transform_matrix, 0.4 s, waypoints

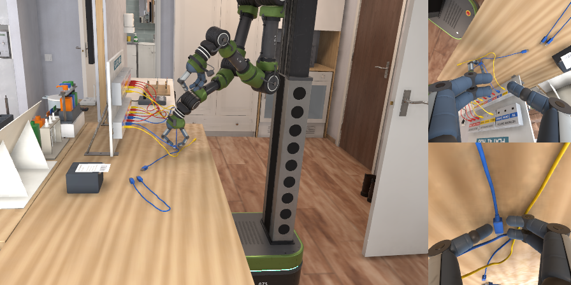R 467 112 810, 0 23 -97, -99 15 3, 20, tips 0 -19 130, 12 18 131, -12 18 131. L 422 366 1134, 22 -26 -94, 76 65 0, 22, tips 0 20 130, 12 -19 131, -12 -19 131. Base. Camera 507 1911 1429, -12 -94 -31, -99 11 5
right matrix: -0.152 -0.988 0.002 0.467 -0.963 0.148 0.226 0.112 -0.223 0.033 -0.974 0.810; gripper: 0.020; thumb: 0.000 -0.019 0.130; index: 0.012 0.018 0.131; middle: -0.012 0.018 0.131
left matrix: -0.607 0.763 0.224 0.422 0.717 0.647 -0.261 0.366 -0.344 0.002 -0.939 1.134; gripper: 0.022; thumb: 0.000 0.020 0.130; index: 0.012 -0.019 0.131; middle: -0.012 -0.019 0.131
base: 0.000 0.000 0.000

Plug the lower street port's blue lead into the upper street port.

right matrix: -0.151 -0.988 0.003 0.467 -0.963 0.148 0.226 0.111 -0.224 0.031 -0.974 0.799
left matrix: -0.607 0.763 0.224 0.422 0.716 0.647 -0.261 0.366 -0.344 0.002 -0.939 1.134; index: 0.012 -0.019 0.130
